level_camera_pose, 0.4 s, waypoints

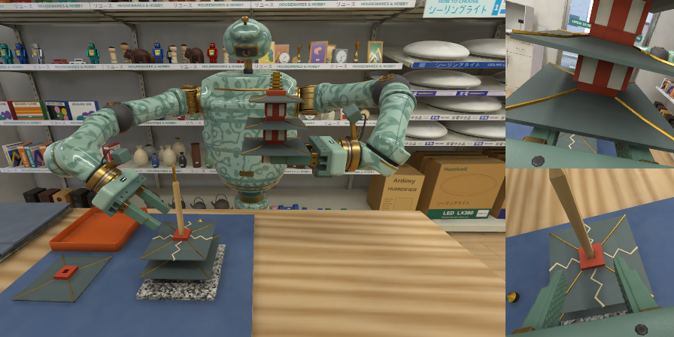R -210 292 461, 75 67 -1, -2 1 -100, 52. L 46 144 453, -100 0 3, 3 -1 100, 45. Base. Camera 459, 0 36 93, 100 0 0
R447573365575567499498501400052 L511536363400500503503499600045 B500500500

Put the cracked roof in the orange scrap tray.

R458582365575566498497500400052 L511536363400500503503500600035
